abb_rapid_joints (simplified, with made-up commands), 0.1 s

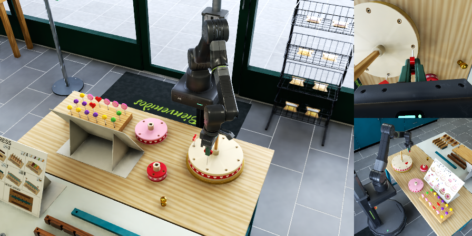R joints -34 50 69 -3 62 125, 584 270 183, 0 -5 -100, 100 2 0, 8. Torso joints 531. Base. Camera 1646 633 1346, -68 -33 -65, -43 90 -1
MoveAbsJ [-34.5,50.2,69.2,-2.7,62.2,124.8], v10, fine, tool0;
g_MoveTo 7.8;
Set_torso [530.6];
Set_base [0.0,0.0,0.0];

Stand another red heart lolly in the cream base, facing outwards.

MoveAbsJ [-34.3,51.5,69.6,-2.3,60.1,124.5], v100, fine, tool0;
g_MoveTo 0.0;
Set_base [0.0,-0.1,0.0];
